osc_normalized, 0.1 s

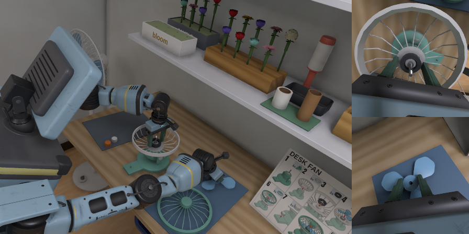R 830 -213 36, 62 -1 -78, -2 -100 0, 38. L 636 30 126, 0 -1 -100, -99 -13 0, 61. Base. Camera 55 -749 967, 53 62 -58, 81 -57 14

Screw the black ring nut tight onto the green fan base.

[0.000, 0.000, 0.000, 0.000, 0.000, 0.000, 0.99, -0.002, 0.000, 0.000, 0.004, 0.008, 0.347, -0.12, 0.000, 0.000, 0.000]
